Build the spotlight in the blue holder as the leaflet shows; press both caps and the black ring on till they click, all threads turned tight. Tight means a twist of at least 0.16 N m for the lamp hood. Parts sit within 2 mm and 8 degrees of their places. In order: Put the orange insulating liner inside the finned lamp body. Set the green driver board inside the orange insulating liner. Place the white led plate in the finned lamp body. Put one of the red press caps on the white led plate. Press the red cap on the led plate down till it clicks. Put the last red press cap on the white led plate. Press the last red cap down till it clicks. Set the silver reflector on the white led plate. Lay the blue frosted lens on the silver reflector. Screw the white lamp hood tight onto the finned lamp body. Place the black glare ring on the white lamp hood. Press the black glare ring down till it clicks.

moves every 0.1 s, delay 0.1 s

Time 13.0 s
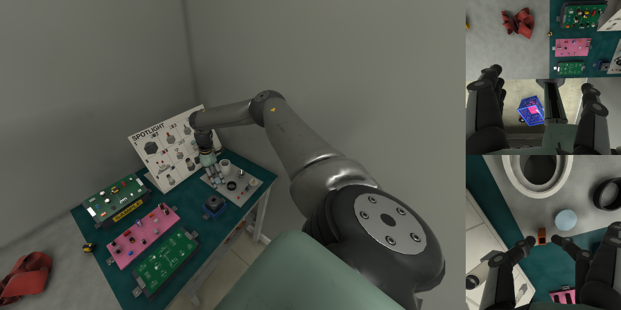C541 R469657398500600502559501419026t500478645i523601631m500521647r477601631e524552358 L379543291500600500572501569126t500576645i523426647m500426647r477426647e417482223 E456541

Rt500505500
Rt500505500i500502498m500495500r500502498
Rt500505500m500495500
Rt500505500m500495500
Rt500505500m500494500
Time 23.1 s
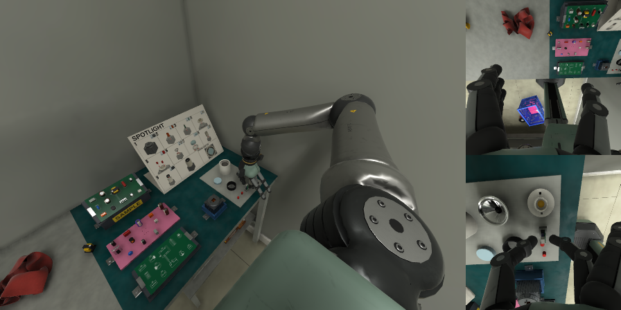C541 R516656380499600501577501436019t500481645i523602629m500517647r477602629e576552350 L379543291500600500572501569126t500576645i523426647m500426647r477426647e417482224 E456541

R500499499t500506500m500495500
Rm500495500
Rt500506500m500495500
Rt500506500m500495500
Rt500506500m500495500
Rt500501500m500499500
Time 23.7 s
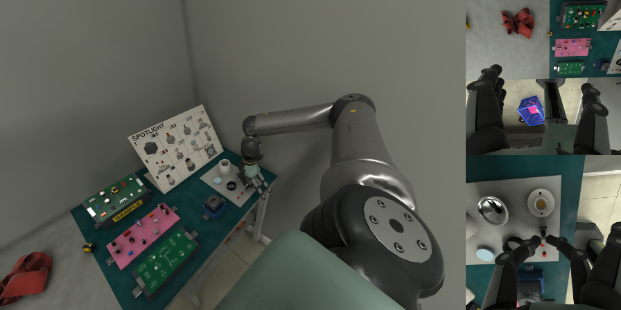C541 R516656380499600501577501436006t500488645i523602629m500512647r477602629e576552350 L379544291500600500572501569126t500576645i523426647m500426647r477426647e417482224 E456541

Rt500503498i500499501m500494497r500499501
Rt500506497i500495504m500489495r500496504
Rt500508496i500494505m500486493r500494505
R500497499i500494505m500487494r500493506
R500490499t500509496i500494505r500492506
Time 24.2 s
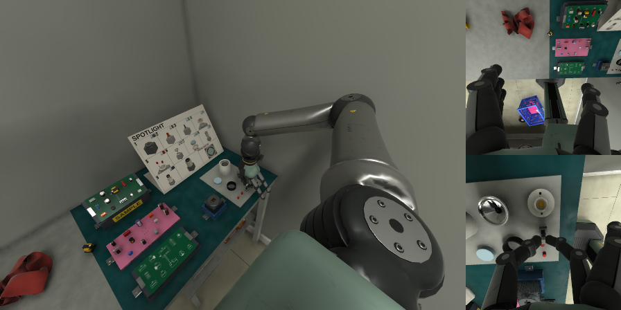C541 R516656380499600501577501436004t500489645i523598633m500510646r477597634e576552350 L379544291500600500572501569126t500576645i523426647m500426647r477426647e417483224 E456541

R498481497i500494505r500494504
R488475490500500499500i500493505r500495503
R477473483i500493505r500495503
R467474477499500499500t500508497i500496503r500494504
R461477473i500497502r500493504
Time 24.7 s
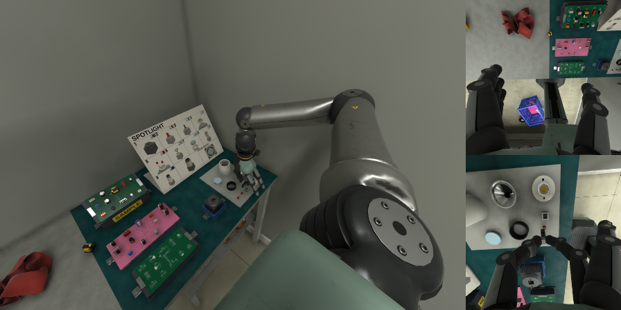C541 R509645376500600501577501436003t500489645i523589640m500510646r477589640e574549351 L379543291500600500572501569126t500576645i523426647m500426647r477426647e416483224 E456541

R459479471499500499500i500499500r500495503
R459478470e462481510
R461479472499500499500i500499500r500498501e461475507 Le501501503
R463481473i500496502e462479505
R471493478i500494503e469493504
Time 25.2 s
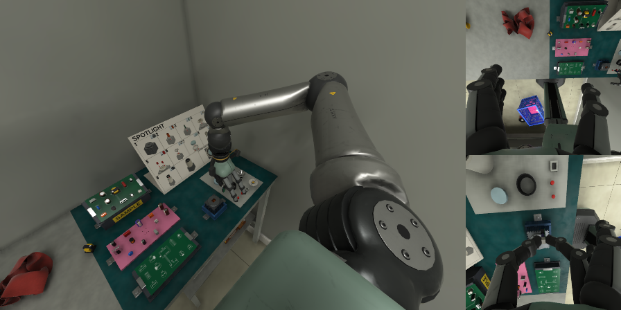C541 R487634361502600500577498436003t500489645i523587641m500510646r477582643e557540356 L379544291500600499572501569126t500576645i523426647m500426647r477426647e417482223 E456541

R478505484499500500500e473499503
R488514491i500495502r500499500
R496515496i500496502
R501511499
R501505499i500497501r500497501
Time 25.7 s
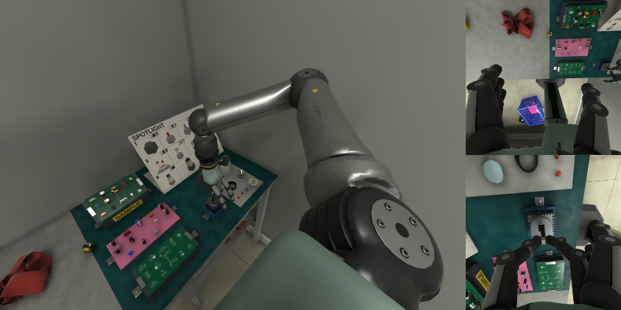C541 R479638355502600499577497436003t500489645i523580644m500510646r477581644e546539357 L379543291500600500572501569126t500576645i523426647m500426647r477426647e418482224 E456541

R500501499
hold
hold
hold
hold
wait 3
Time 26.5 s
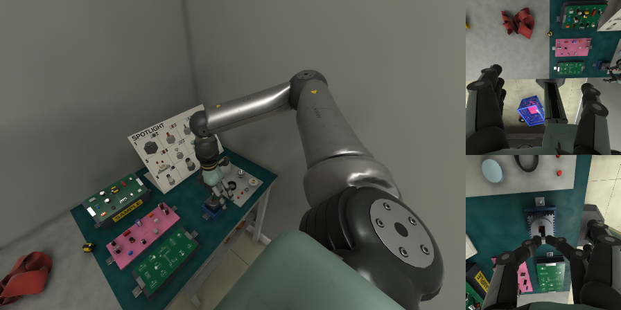C541 R479639356502600499577498436003t500489645i523577645m500510646r477578645e546540358 L379543291500600500572501569126t500576645i523426647m500426647r477426647e417482224 E456541

hold
R500500499
R500502499500501500500
R500503499
R499503499499501500500
R499503499
R499503499
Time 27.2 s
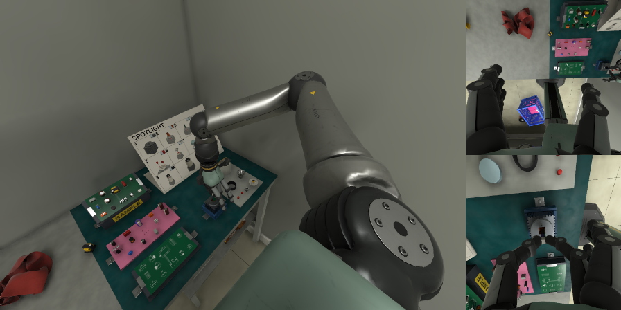C541 R479641356502600498576497435003t500489645i523577645m500510646r477578645e545541358 L379543291500600500572501569126t500576645i523426647m500426647r477426647e417482224 E456541

R499503499
R500504499
R500504499
R500504499
R500505498
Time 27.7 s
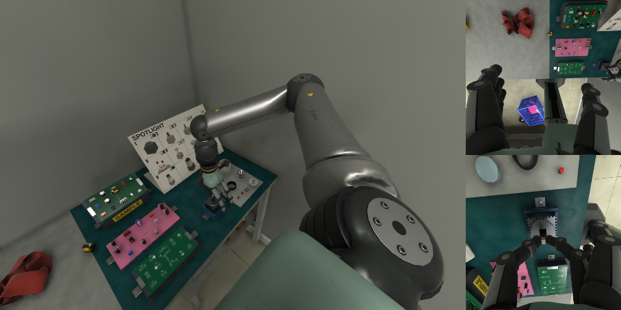C541 R479643356502600497576497435003t500489645i523577645m500510646r477578645e545542358 L379543291500600500572501569126t500576645i523426647m500426647r477426647e417482224 E456541

R500505498
R500505499
R500504499
R500504499
R500504499
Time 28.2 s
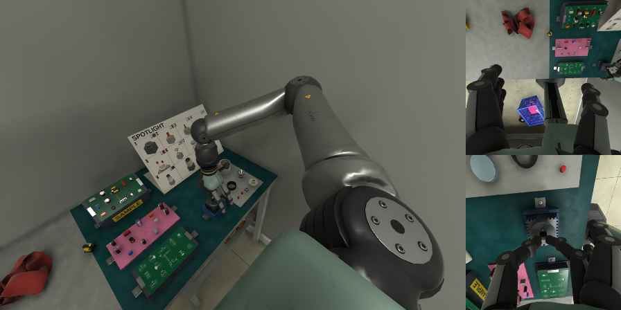C541 R479647356502600498576497435003t500489645i523577645m500510646r477578645e544544358 L379543291500600500572501569126t500576645i523426647m500426647r477426647e417482224 E456541

R500502498
hold
hold
R501499499
hold
Rt500505498m500491497
